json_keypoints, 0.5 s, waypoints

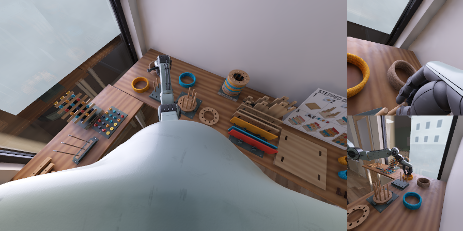R 804 183 969, 2 0 -100, 94 34 2, 3, tips 19 45 149, 31 66 150, 8 68 149, -13 48 79. Base. Head 5 64. Camera 92 6 1712, 43 4 -90, 9 -100 0
{"arm": {"points": [802.5, 182.2, 1089.0, 793.5, 178.8, 968.8, 815.4, 186.7, 969.2], "thumb": [19.2, 44.9, 148.8], "index": [31.1, 66.4, 149.9], "middle": [8.4, 68.1, 149.4], "ring": [-13.4, 48.4, 78.5]}, "base": [0.0, 0.0, 0.000], "head": [0.094, 1.119]}

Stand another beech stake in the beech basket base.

{"arm": {"points": [788.8, 158.8, 1127.2, 781.3, 155.9, 1007.1, 800.3, 162.8, 1007.4], "thumb": [19.4, 46.4, 148.2], "index": [30.8, 65.4, 149.5], "middle": [8.4, 67.3, 149.0], "ring": [-13.5, 48.4, 77.3]}, "base": [0.1, 0.0, 0.000]}
